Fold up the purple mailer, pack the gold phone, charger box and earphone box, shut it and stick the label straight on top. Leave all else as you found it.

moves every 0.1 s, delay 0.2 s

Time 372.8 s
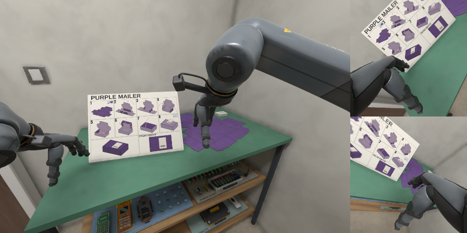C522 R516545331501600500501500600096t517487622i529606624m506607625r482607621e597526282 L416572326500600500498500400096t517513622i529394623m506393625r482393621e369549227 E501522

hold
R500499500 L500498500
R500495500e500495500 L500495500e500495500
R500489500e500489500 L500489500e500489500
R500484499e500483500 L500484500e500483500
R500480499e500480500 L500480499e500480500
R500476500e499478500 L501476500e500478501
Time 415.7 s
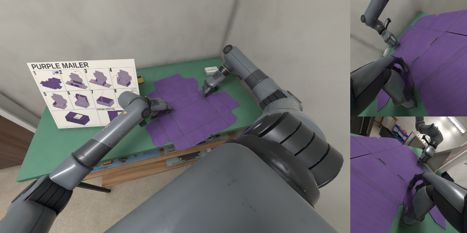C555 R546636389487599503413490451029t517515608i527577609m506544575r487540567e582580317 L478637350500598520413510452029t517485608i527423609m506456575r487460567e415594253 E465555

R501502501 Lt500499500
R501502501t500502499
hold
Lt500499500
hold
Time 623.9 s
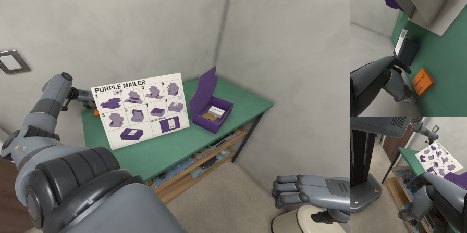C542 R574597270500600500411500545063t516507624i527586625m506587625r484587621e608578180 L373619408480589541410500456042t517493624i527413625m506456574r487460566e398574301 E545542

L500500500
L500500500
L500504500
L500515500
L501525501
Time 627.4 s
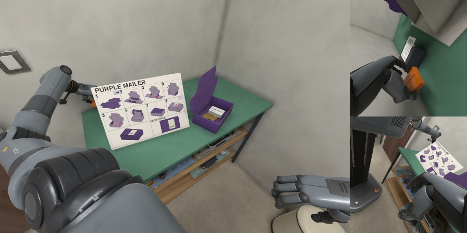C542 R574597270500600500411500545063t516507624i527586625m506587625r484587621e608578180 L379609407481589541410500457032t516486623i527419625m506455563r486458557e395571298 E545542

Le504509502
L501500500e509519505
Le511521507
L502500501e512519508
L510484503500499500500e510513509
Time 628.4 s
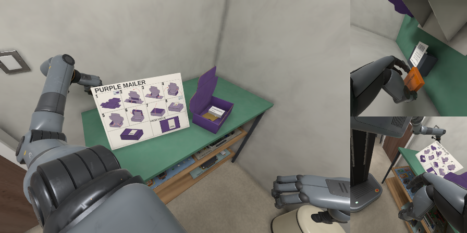C542 R574597270500600500411500545063t516507624i527586625m506587625r484587621e608578180 L387593410479589540411500455032t516486623i527419625m506455563r486458557e400578303 E545542

L539469523500498500500
L543476527500498500500
L545485530500497500500
L545493532500497500500e513481520
L546500532500498500500
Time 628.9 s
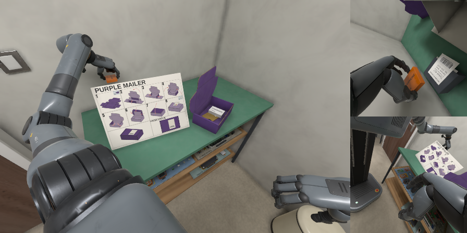C542 R574597270500600500411500545063t516507624i527586625m506587625r484587621e608578180 L408576422477589539413499450032t517486623i527419625m506455563r486458557e403569313 E545542

L546503532501498499500
L548503531501497499500
L550501528501497500500
L552497523501498500500
L554493518501498500500
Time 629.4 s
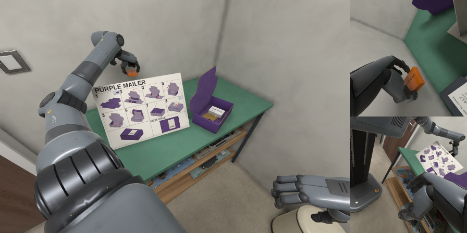C542 R574597270500600500411500545063t516507624i527586625m506587625r484587621e608578180 L433577438475589537416499445032t517486623i527419625m506455563r486458557e413560325 E545542

L555488511501498500500
L555485505501498499500
L554482499501498499500
L554479495500498500500
L553477493500498500500
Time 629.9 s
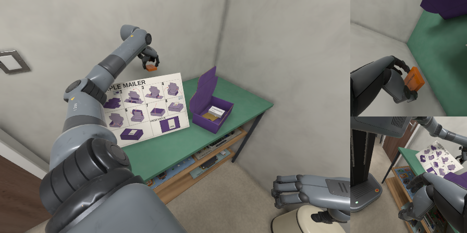C542 R574597270500600500411500545063t516507624i527586625m506587625r484587621e608578180 L461571445474589536419500442032t517486623i527419625m506455563r486458557e426556335 E545542

L553477492501497500500
L552478492
L552477492500498500500
L552478490500497500500
L552479489500497500500
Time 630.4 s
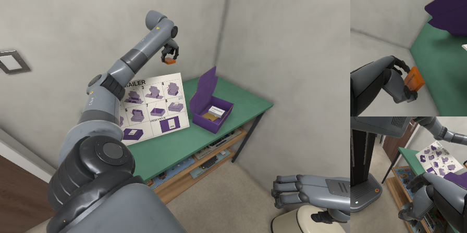C542 R574597270500600500411500545063t516507624i527586625m506587625r484587621e608578180 L489560441472589536422500438032t517486623i527419625m506455563r486458557e440554342 E545542

L552481487500498500500
L552482484500498500500
L551485481501498500500
L551486479501497500500
L550489476500497500500
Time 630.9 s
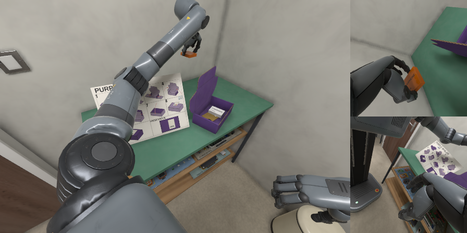C542 R574597270500600500411500545063t516507624i527586625m506587625r484587621e608578180 L517549434470589534425500434032t517486623i527419625m506455563r486458557e460550346 E545542

L550491474500498500500e530492497
L549493472500498500500
L548493471500497500500
L547498470500497500500
L546503468500498500500t501489499
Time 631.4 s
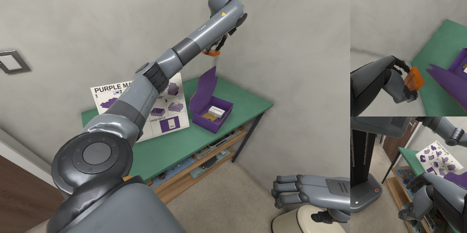C542 R574597270500600500411500545063t516507624i527586625m506587625r484587621e608578180 L544544421469589533428500430032t517486623i527419625m506455563r486458557e477546345 E545542

L538515467500498500500e517506495
L527528466500497500500e503514500
L511541471500497500500
L497547476500497500500
L488550480
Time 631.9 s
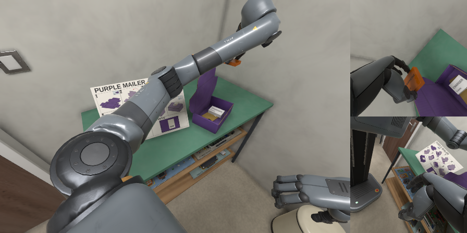C542 R574596271500600500411500545063t516507624i527586625m506587625r484587621e608578180 L563552404467589531432500427032t516486623i527419625m506455563r486458557e488548342 E545542

L484551482499498500500
L483551484499497500500
L483551484499497500500e474525499
L484547485500497500500
L486541486500497500500
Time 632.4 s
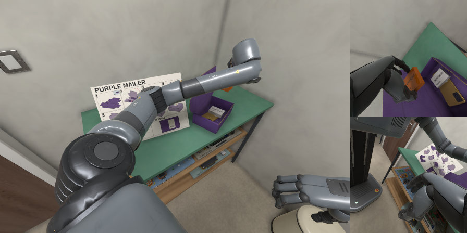C542 R574596270500600500411500545063t516507624i527586625m506587625r484587621e608578180 L557579393466589530435501424032t516486623i527419625m506455563r486458557e476566343 E545542

L489532490500497501500
L492523493499497501500
L496512496
L499504498
hold
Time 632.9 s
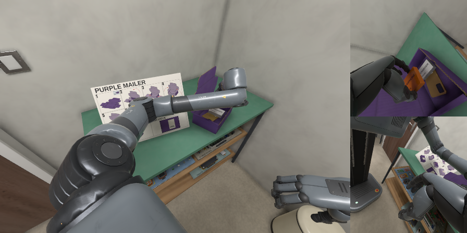C542 R574597270500600500411500545063t516507624i527586625m506587625r484587621e608578180 L550598387464589527439500421032t516486623i527419625m506455563r486458557e467575342 E545542

hold
L494512501
L489525503
L488532503
L491532503
L495533502501500500500
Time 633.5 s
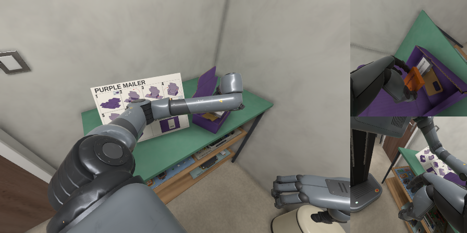C542 R574597270500600500411500545063t516507624i527586625m506587625r484587621e608578180 L548603387464589527439500421032t516486623i527419625m506455563r486458557e463578341 E545542

L498533500
L500530500e497507497
L500525500
L500519500
L500514499
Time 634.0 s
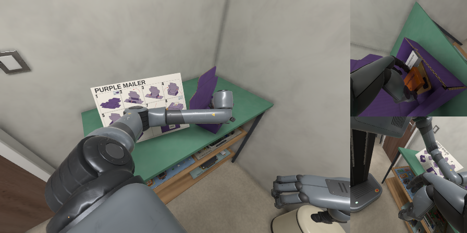C542 R574597270500600500411500545063t516507624i527586625m506587625r484587621e608578180 L546620388464589528439500421032t516486623i527419625m506455563r486458557e460583338 E545542

L500507500
hold
hold
Lt502492500i499508500
Lt501497500i500503500
Lt500501500i500499500
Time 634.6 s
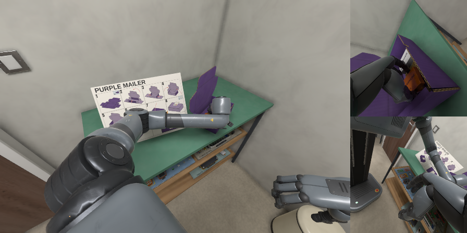C542 R574596270500600500411500545063t516507624i527586625m506587625r484587621e608578180 L546626388464589528439500421032t516486623i527419625m506455563r486458557e460585338 E545542

Lt500501500i500499500
Lt500502500i500498500
Lt500502500i500498500
Lt500506500i501494500m500501502r500501502
Lt501506500i501493500m500501505r500501505
Li501493500m500500506r500502506
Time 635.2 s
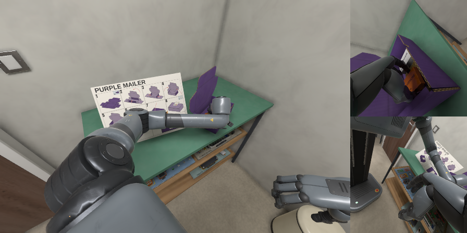C542 R574596270500600500411500545063t516507624i527586625m506587625r484587621e608578180 L546626388464589528439500421036t516489623i527417625m506455563r486458557e460585338 E545542

Li500495500m500500506r500502506
L500498500t500501500m500500506r500501505
L500490500m500500505r500500504
L500481500i500501500m500500504
L500474499i500504500
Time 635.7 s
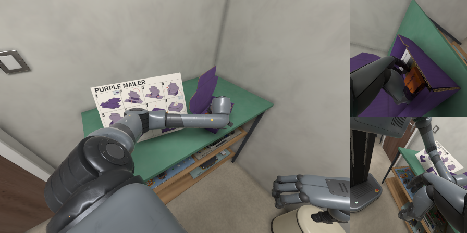C542 R574596270500600500411500545063t516507624i527586625m506587625r484587621e608578180 L546626388464589528439500421046t517495623i528409625m506456571r487460564e460585338 E545542

L501471498
L502469498
L502469498
L501470497
L502470495
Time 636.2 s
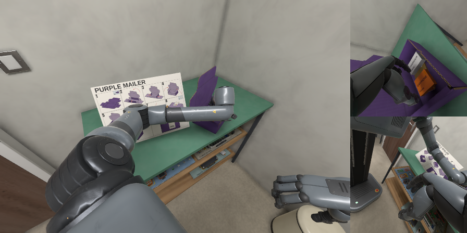C542 R574596270500600500411500545063t516507624i527586625m506587625r484587621e608578180 L546613388464589528439500421044t517495623i527412625m506456575r487460566e460581339 E545542

L502473490e504489504
L502475484
L502479479
L502483475
L502485474
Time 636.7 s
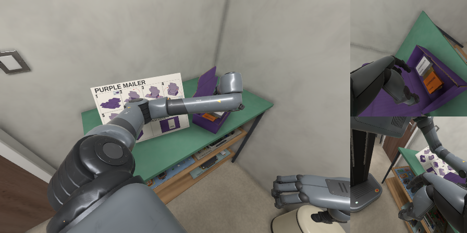C542 R574597270500600500411500545063t516507624i527586625m506587625r484587621e608578180 L547598383464589528439500421044t517495623i527412625m506456575r487460566e462576341 E545542

L502486473499501500500
L502485473497506497500
L501485473496513495500
L499485474495516494500
L499485474494517494500
